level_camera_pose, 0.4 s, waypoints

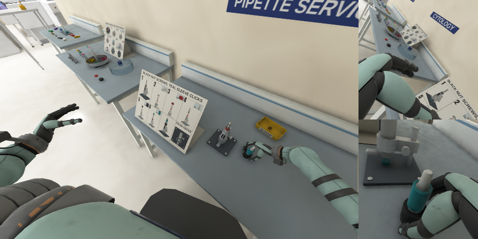R 335 600 259, -48 87 -9, -18 0 98, 44, tips 13 11 105, 18 67 105, 4 68 105. L -361 294 279, 76 9 64, 64 -8 -76, 81, tips 13 10 103, 18 -89 104, 3 -89 105. Base. Camera 623, -2 77 64, 100 3 0
R584650315452587491482500598044t500500500i500500500m500500500 L410574320576509564564492424081t500500500i500500500m500500500 B500500500

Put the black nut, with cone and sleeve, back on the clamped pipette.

R584650315452587491482500598031t500506500i500494500m500492500
